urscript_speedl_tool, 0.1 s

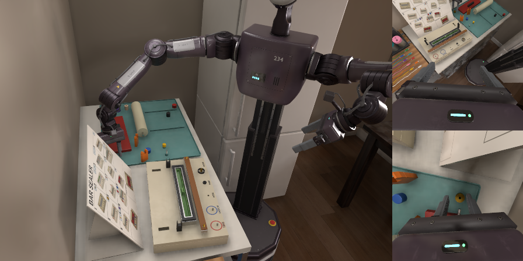R -317 911 1080, 12 98 -17, -84 0 -54, 42. L 364 541 765, -59 74 33, 48 0 87, 110. Base. Camera 1830, 4 57 82, 100 -6 0

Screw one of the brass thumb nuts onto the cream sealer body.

speedl(in_tool([0.005, 0.016, 0.034, 0.00, 0.00, 0.00]), a=5) # right
rq_move(251) # right
speedl(in_tool([0.000, 0.000, 0.000, 0.00, 0.00, 0.00]), a=5) # left
rq_move(0) # left
set_base([0.000, 0.000, 0.00])
